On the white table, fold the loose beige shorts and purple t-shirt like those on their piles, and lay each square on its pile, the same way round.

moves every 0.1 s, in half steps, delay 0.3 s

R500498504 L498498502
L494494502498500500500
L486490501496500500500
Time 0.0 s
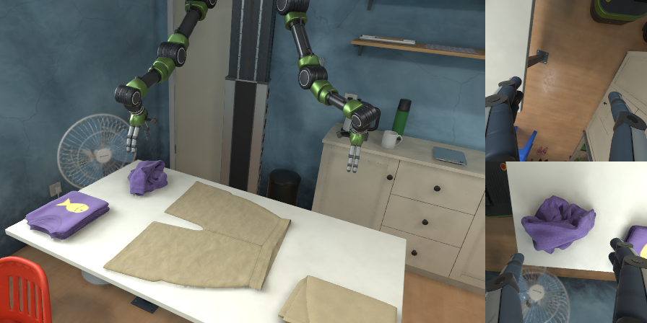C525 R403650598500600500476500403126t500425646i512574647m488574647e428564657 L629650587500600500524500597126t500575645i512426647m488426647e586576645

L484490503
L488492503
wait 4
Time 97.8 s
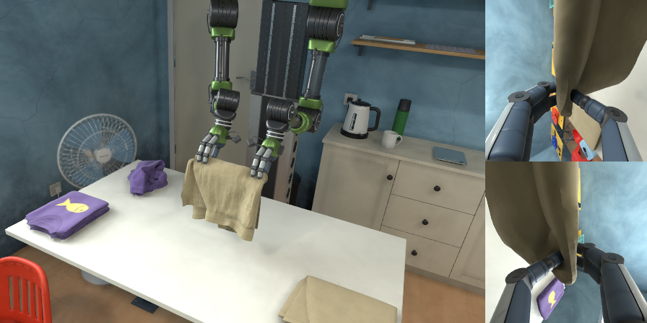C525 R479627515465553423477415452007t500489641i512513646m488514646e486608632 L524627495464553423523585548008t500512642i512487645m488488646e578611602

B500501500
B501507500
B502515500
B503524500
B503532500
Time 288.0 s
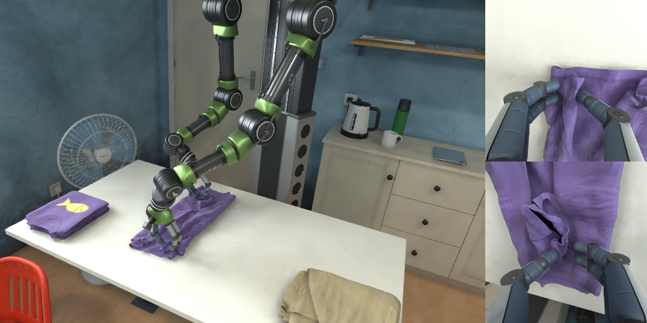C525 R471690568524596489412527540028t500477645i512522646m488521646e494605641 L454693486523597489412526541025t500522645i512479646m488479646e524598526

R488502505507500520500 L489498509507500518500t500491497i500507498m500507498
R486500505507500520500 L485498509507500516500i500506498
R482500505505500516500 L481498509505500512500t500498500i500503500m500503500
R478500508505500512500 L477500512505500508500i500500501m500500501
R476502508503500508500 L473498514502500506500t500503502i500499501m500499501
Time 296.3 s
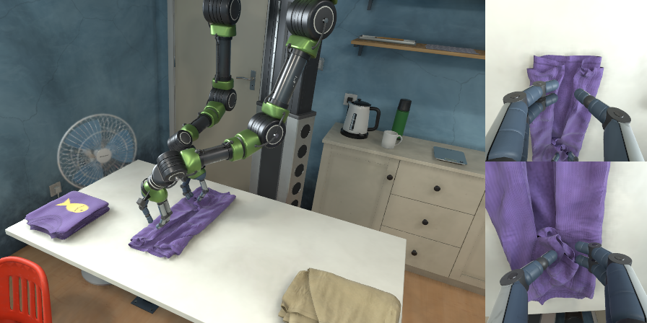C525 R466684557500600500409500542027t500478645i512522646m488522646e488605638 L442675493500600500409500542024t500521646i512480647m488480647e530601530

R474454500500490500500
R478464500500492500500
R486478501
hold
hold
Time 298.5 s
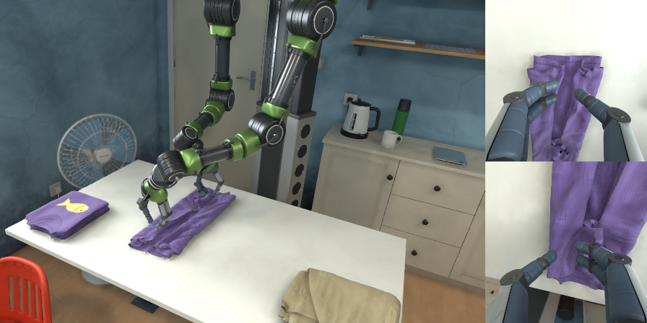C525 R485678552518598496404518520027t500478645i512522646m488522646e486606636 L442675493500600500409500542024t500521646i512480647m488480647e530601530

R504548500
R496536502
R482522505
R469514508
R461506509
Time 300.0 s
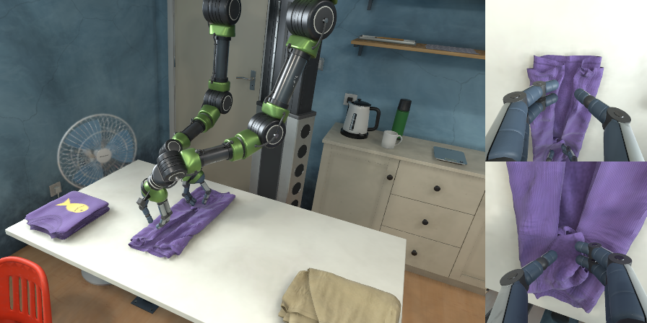C525 R469690555521598496404521518027t500478645i512522646m488522646e483606628 L442675493500600500409500542024t500521646i512480647m488480647e530601530

R470482506
R476468502500500502500
R480458501500498506500
R482450497503498512500
R483448493503498518500
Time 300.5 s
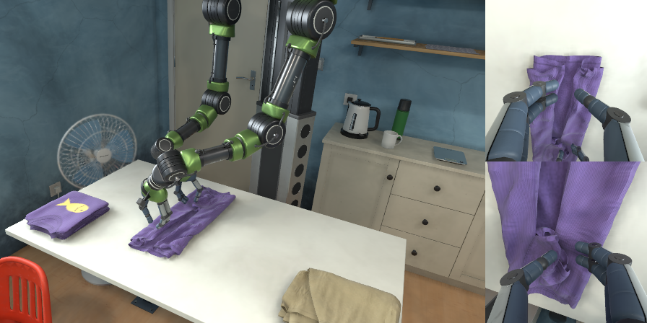C525 R462689556521598496404521518027t500478645i512522646m488522646e482606626 L442675493500600500409500542024t500521646i512480647m488480647e530601530

R485450489504498522500
R487454489504498522500
R489460489503498520500
R489466489503500516500
R493474488503500512500
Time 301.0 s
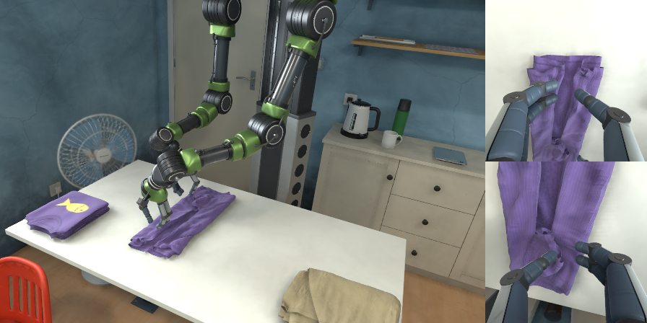C525 R458679555509600498402510517027t500478645i512522646m488522646e483606628 L442675493500600500409500542024t500521646i512480647m488480647e530601530

R495480490501500510500
R498486494
hold
hold
hold
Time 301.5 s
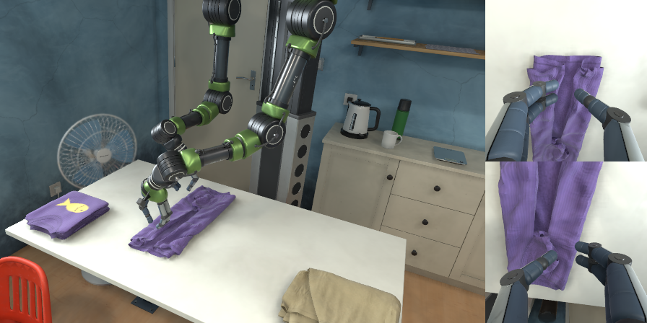C525 R456674552500600500401500517027t500478645i512522646m488522646e483606629 L442675493500600500409500542024t500521646i512480647m488480647e530601530

hold
R498498498t500491500i500509500m500509500 L504498502498502500500t500507500i500492500m500492500
R496498496498498500500t500489500i500510500m500510500 L506496502496506502500t500512500i500488500m500488500
R491496493t500491500 L508494501494512502500
R489496489496498502500 L510494503494518500500
R483494483494496502500 L514494503492524501500
R478492479494496504500 L516492503492530501500
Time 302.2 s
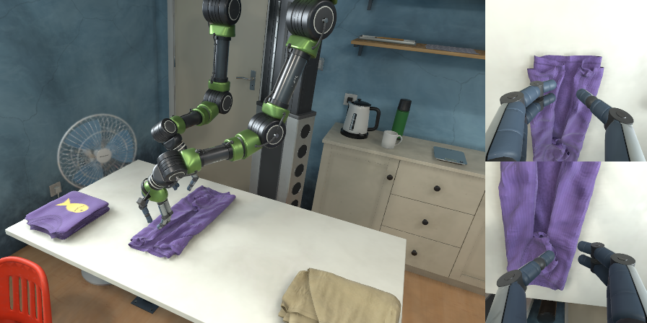C525 R455673552500600499401500517042t500470645i512529646m488529646e483606628 L443674493500600499410500544040t500529646i512472647m488472647e531601531

R472492476492494505500 L518490505490536501500
R470492472492494505500 L520490505490540501500
R468492470492494503500 L521490507490542501500
R468492470492494503500 L519490507490544501500
R466492470492494503500 L519492507492544501500
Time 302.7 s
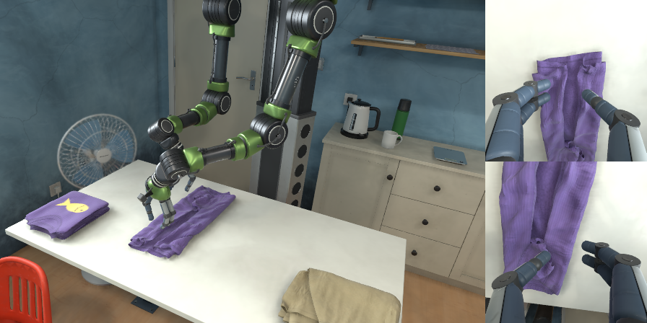C525 R452672548498600496401499514047t500467645i512531646m488531646e481606626 L445673493498600494418502558048t500533646i512468647m488468647e533601531

R466494472492494503500 L517492507492544501500
R464494471494494502500 L517492509494544502500
R466494472494494502500 L517492511494544502500
R466494472494494502500 L517494513496546502500
R466494472494494502500 L515494513496546502500
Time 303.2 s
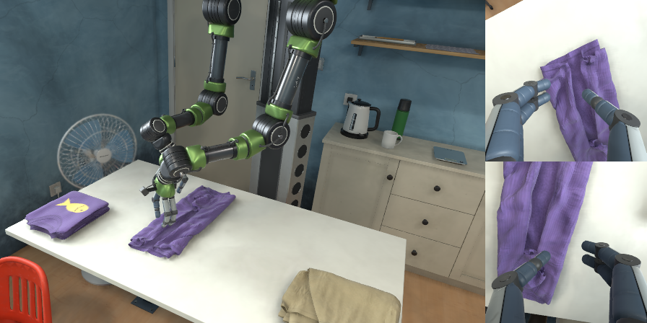C525 R444671541497599490400498510047t500467645i512531646m488531646e477605619 L449671494495599488442507581048t500533646i512468647m488468647e535602532

R464496473494492502500 L515494515498546502500
R464496473496492502500 L513494517500544504500
R464496474496494502500 L513494517502544504500
R464496474496494502500 L513496519502544504500
R466498476496494500500 L513496517504540504500
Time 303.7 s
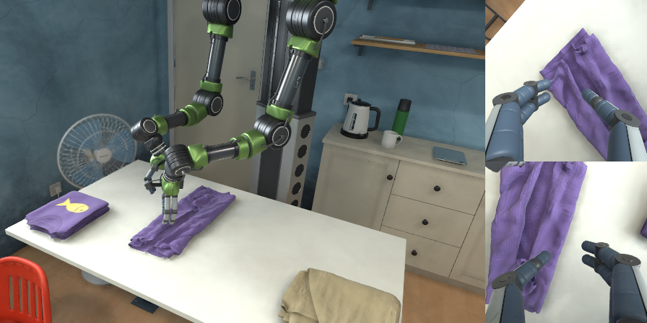C525 R437670536496599486400497505047t500467645i512531646m488531646e472604613 L451670497489599488470508595048t500533646i512468647m488468647e536602533

R470498478 L513498517504536504500
R477500484498496500500 L511498515504530502500
R479498485498496500500 L509498515504526502500
R485500491 L507498512504520502500
R487500493 L507500510504516500500
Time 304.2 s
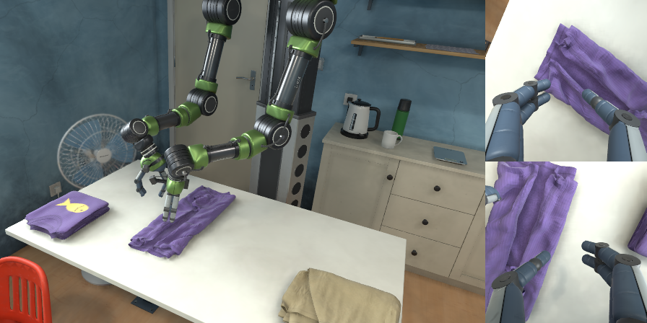C525 R429670530496599484400496501047t500467645i512532646m488531646e466602607 L454670500483598494498505600048t500533646i512468647m488468647e536602533

L504500506
hold
hold
hold
B502498504
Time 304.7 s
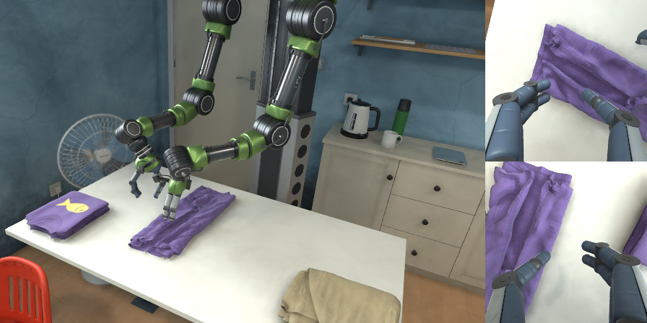C525 R426670528497598483400496499047t500467645i512532646m488531646e464601605 L455670502482598499510503599048t500533646i512468647m488468647e535602532

L502498502 B506491515
B513481532
B521471549
B527464561
B531459568
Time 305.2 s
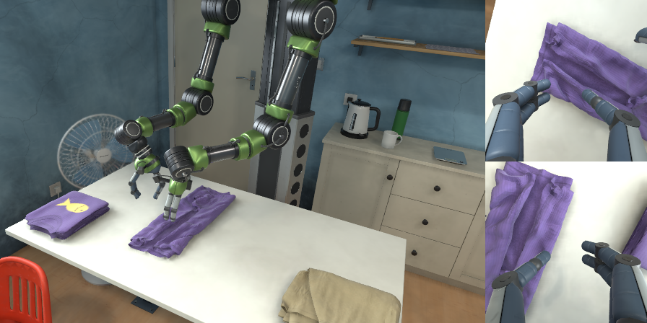C525 R427670525497598483400496495047t500467645i512531646m488531646e460601603 L456670500482598498506503600048t500533646i512468647m488468647e533602533

B532458571
R502498500 B531460570
B527465563
B522471552
B515479537
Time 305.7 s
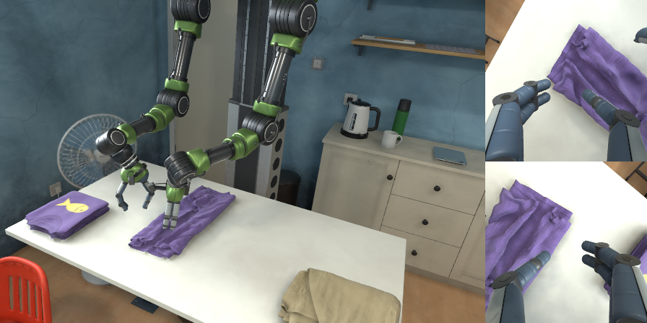C525 R421670504502598483404497472047t500467645i512532646m488531646e437601588 L455670487484599494482503598048t500533646i512468647m488468647e524602537

B508489520
hold
R504496504500500500500
hold
hold
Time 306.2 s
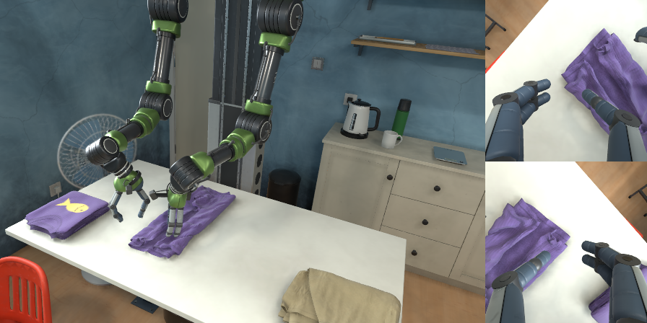C525 R421670494504598483408497461047t500467645i512532646m488531646e427601579 L458670481485599492471503596048t500533646i512468647m488468647e521602539

hold
hold
hold
hold
hold
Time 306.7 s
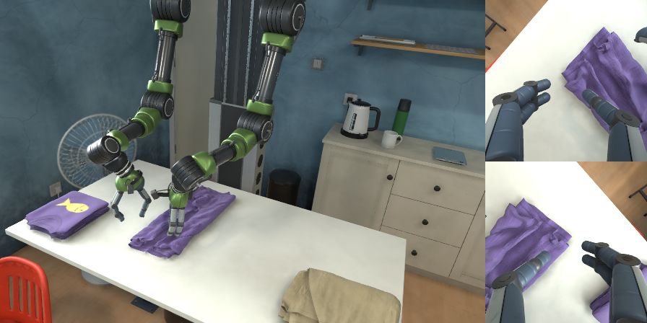C525 R422670494504599483408497461047t500467645i512532646m488531646e427601579 L458670481484598492471503596048t500533646i512468647m488468647e521602539

hold
hold
hold
hold
R500504502 L500504502
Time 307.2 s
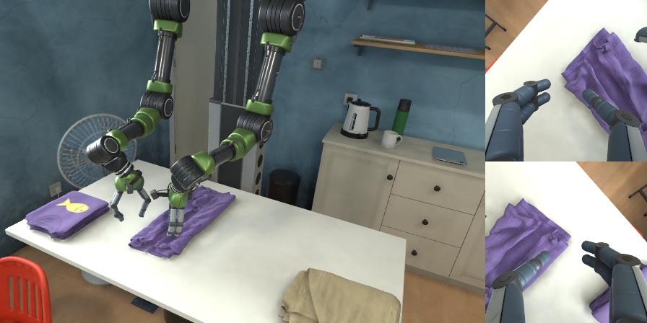C525 R422670494504599483408497461047t500467645i512532646m488531646e427601579 L458670481484598492471503596048t500533646i512468647m488468647e521602539

R500518502e500516498 L502518502e498518498
R502536502e500536496 L502536502e498536498
R502550502e500552498 L502550502e498552498
R500552502e500556498 L500552502e498556498
R500540502e500546498 L500542502e498546498
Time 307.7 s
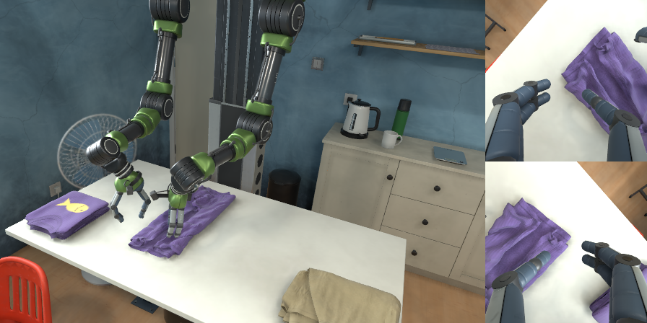C525 R422673494504599483408497461047t500467645i512532646m488531646e427603579 L458672481484598492471503596048t500533646i512468647m488468647e520604539

R500524502
hold
hold
hold
hold
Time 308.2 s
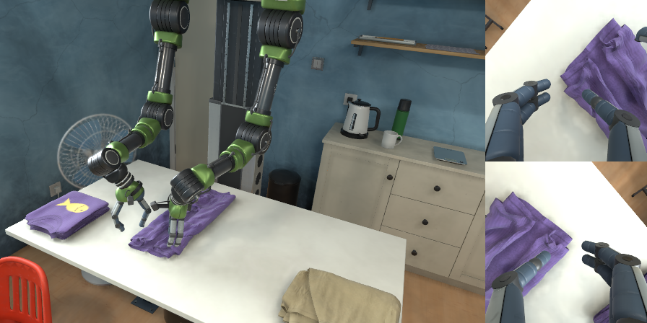C525 R422680494504599483408497461047t500467645i512532646m488531646e427611579 L458680481484598492471503596048t500533646i512468647m488468647e521612539

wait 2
R500498502502500500500 L500500502502500500500
R500500502504500498500 L502502502504500498500
R500502502508500495500 L502504502508500495500
R500506502510500495500 L504508502510500495500
R502510502510500495500 L502510502510500495500
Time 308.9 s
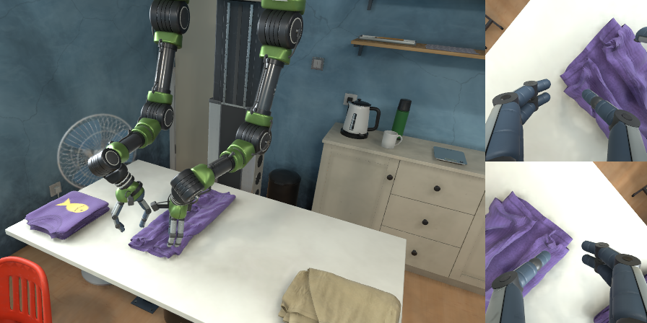C525 R422680494504599483408497461047t500467645i512532646m488531646e427611579 L458680481484598492471503596048t500533646i512468647m488468647e521612539

R502514502510498495500 L502512502510500495500
R502514502510498495500 L502512504510500495500
R500514502510500495500 L502514504510500495500
R500514502510500495500 L502514502510500495500
R500512502508500497500 L502514502508500495500
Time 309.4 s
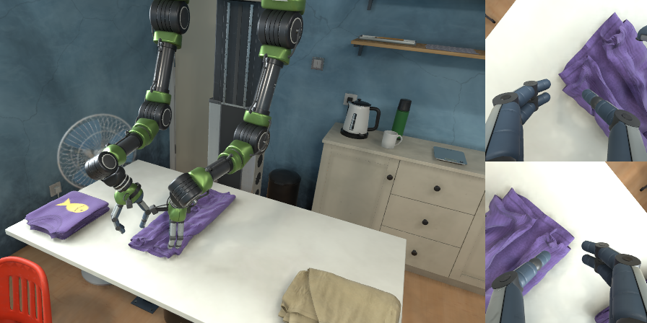C525 R422682494507599490408502460047t500467645i512531646m488531646e426609574 L459682481488599499471497596048t500533646i512468647m488468647e518611535

R500514502508500497500 L502514502508500495500
R500512502508500497500 L502514502506500498500
R500512502 L502514502506500498500
R502512502504500498500 L502514502
R502514502504500498500 L500512500504498498500
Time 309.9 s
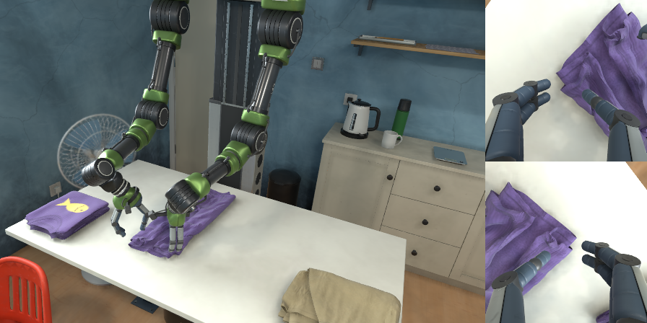C525 R422685494510599496408507461047t500467645i512532646m488531646e424607569 L459685481491599505471492595048t500533646i512468647m488468647e516609531

R500514502 L500512502
R500514502504498498500 L500514502504500498500
R500514502 L502514502
R500514502 L500514502
R500514502 L500514502500500500500
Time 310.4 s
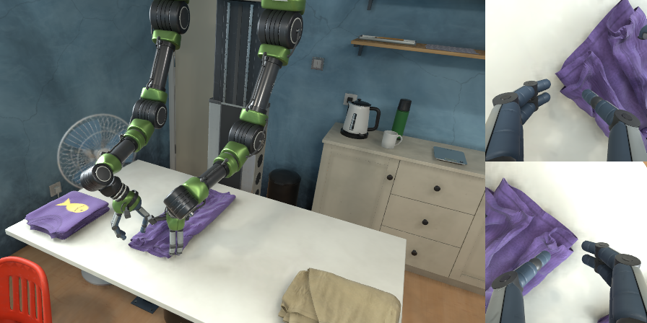C525 R422688494511599499409510461047t500467645i512532646m488531646e423605566 L459688481492599508470490595048t500533646i512468647m488468647e514608529

R502514502 L500514502
R502514502 L502514502
R502514502 L502514502
R500514502 L502514502
R500510502 L500512502
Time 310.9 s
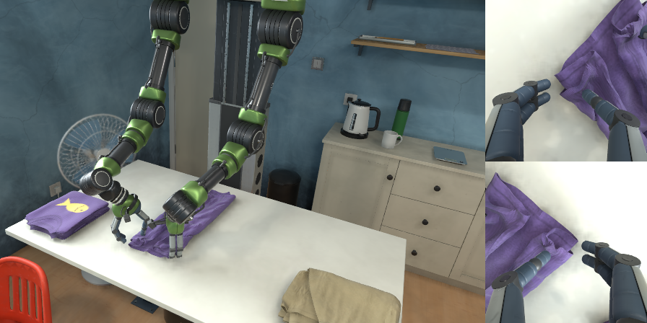C525 R422691494512599501409511460047t500467645i512532646m488531646e422604563 L459691481493599509471489595048t500533646i512468647m488468647e513607527

R500506502
hold
hold
hold
hold
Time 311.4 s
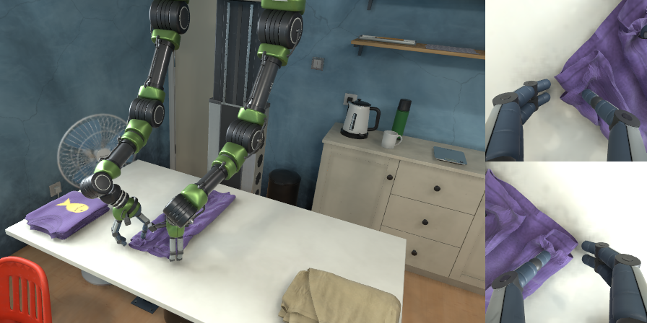C525 R422694494512599501409511460047t500467645i512532646m488531646e422603562 L459694481493599509470489595048t500533646i512468647m488468647e512606526

R502500502 L500500502
R502502502 L500502502
R502504502 L500504502
R502506502 L500506502
R500506502 L500506502
R502506502 L500506502
R502506504m500501501
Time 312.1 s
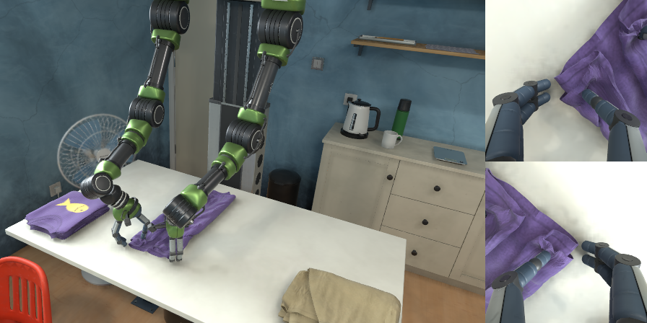C525 R422695494512599501409511460047t500467645i512532646m488531646e422603562 L459695482493599509470489595048t500533646i512468647m488468647e512606526

Rm500501501 L500504504m500499500
hold
hold
Rm500501502
Rt500502500i500498500m500499501 Lt500497500i500503500m500501501
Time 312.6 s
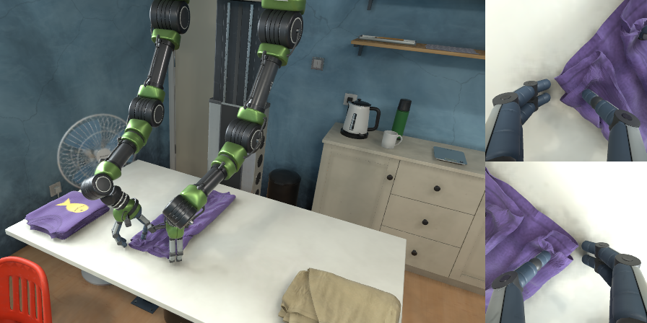C525 R422695494511599500409510460047t500467645i512531646m488531646e422602561 L459695481493599509470490595048t500533646i512468647m488469646e512606525

R502504504t500505500i500496500m500496501 Lt500494500i500505500m500504501
R504504502i500496500 Li500505500
Rt500505500i500496500 L498502504502500502500t500494500i500505500m500505501
R506502502t500505500i500496500m500496501 Lt500494500i500506500m500505500
Rt500505500i500496500m500496501 L498502506t500494500i500505500m500505500
R506502504t500505500i500496501 L498502506t500494500i500505500m500505500
Rt500505500i500496500m500496500 L498502506t500494500i500506500m500505500
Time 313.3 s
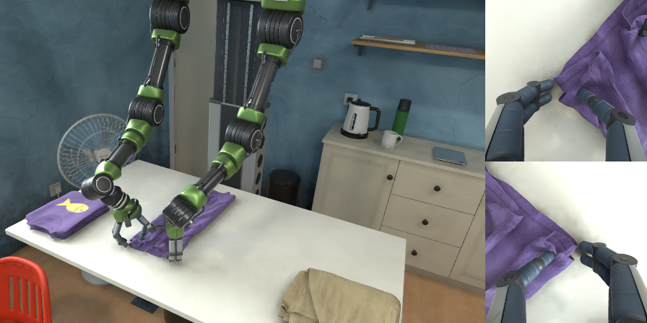C525 R422695494511599500409510460037t500473645i512527646m488528646e422602561 L459695481493599509470489595035t500526646i512475647m488473647e512606525

R506502504500500496500t500505500i500495500m500496500 L498504504502500502500t500494500m500504500
Rt500505500i500495500m500496500 L498504504t500494500i500506500m500504501
R504502502t500505500i500495500m500496501 L496504504t500494500i500506500m500504501
R504502500t500505500i500495500m500496501 Lt500494500i500506500m500504501
R504504500502500498500t500505500i500495500m500496501 L496504504502500500500t500494499i500506499m500504500
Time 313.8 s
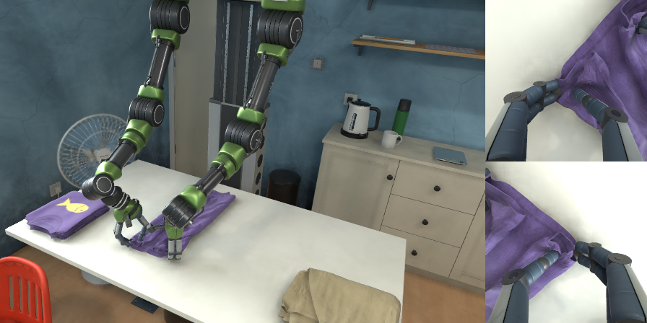C525 R423695494512599500409511460025t500480646i512521647m488524646e422602561 L458695482492599510470488595021t500518646i512482647m488478646e512606525

R506504500t500505500i500495500m500496500 Lt500494499i500506499m500505500
Rt500506500i500495500m500496500 L498502504t500494500i500506500
R506502502t500506500i500495500m500496501 L498502504t500495500m500504501
Rt500506500i500495500m500496501 L498502504t500494500i500505500m500504501
R504502502t500506500i500494500m500496501 L498504504500500502500t500499499i500507499m500505500
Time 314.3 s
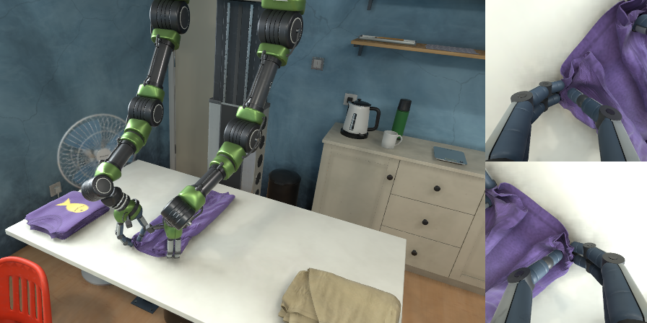C525 R424695494513599501409513460011t500487646i512514647m488517646e422601559 L457696482492599511470487595005t500509646i512490647m488486646e511605524

R504504502500500498500t500507499i500494499m500495500 Lm500506500
Rt500501499i500493499m500494500 L498504502i500508499m500506500
Ri500493499m500494499 L500502502502500500500i500507499m500506500
Ri500492499m500494499 Lm500506500
Ri500492499m500494500 L500504504t500498499m500506499
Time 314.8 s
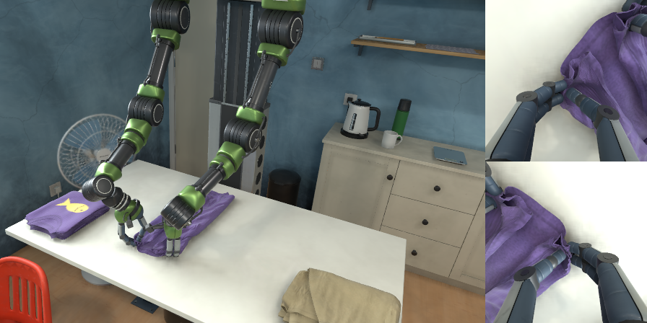C525 R425695493514599502409514460002t500492646i512510648m488512647e422601559 L457695482492599511471487595000t500510646i512494648m488491647e510605524

Ri500497499m500494500 Lm500507499
R502502504m500494499 Lt500490496i500510496m500507497
Rt500502499i500498498m500493499 Lt500480491i500517492m500514493
Rt500510496i500489496m500493497 Lt500472484i500523487m500520489
Rt500519490i500481491m500486492 Li500524486m500520488
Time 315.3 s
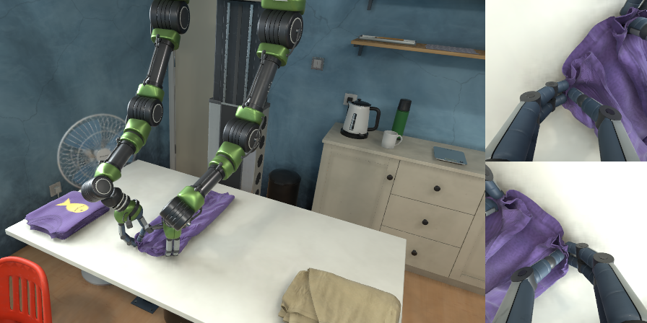C525 R425695493514599501409514460001t500489646i512507648m488506648e421601558 L457696482492599512471486595000t500511646i512496648m488495647e510604523

Rt500527484i500475487m500480488
Li500523487
hold
Lm500519490
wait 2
R500498504498500502500 L504498502498500502500
R500494504494500502500 L504494504494500502500
R502488506490500503500 L504488506490502505500
R505482508486500503500 L504482506488502507500
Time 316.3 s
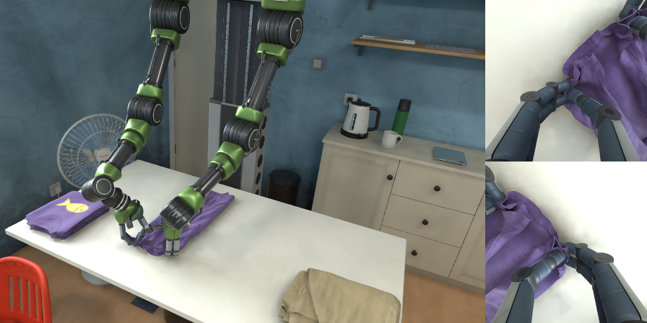C525 R425696493514599501409514460000t500491645i512505647m488504646e422601558 L457696483492599512471486595000t500509645i512497648m488496646e510604524

R505474508484498505500 L505476508485502509500
R505470510480498505500 L505470508483502511500
R505466510478498506500 L505468508481502511500
R505466512478498506500 L505466508481502513500
R505466510478498508500 L505466508481502513500
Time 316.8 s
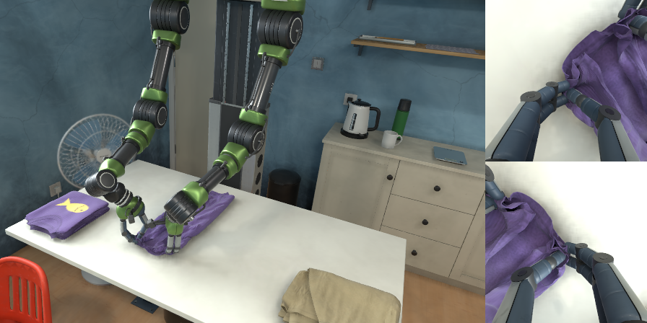C525 R425692494512599493409507459000t500491645i512505647m488504646e425607569 L457692483487599504472493596000t500509645i512497648m488497646e516609532

R507466510478498508500 L505466508481502513500
R507470510480498505500 L505468508483502511500
R505474508482498505500 L505472508485502509500
R502480506486498503500 L504478506488502507500
R502484506488498503500 L502484504490502507500
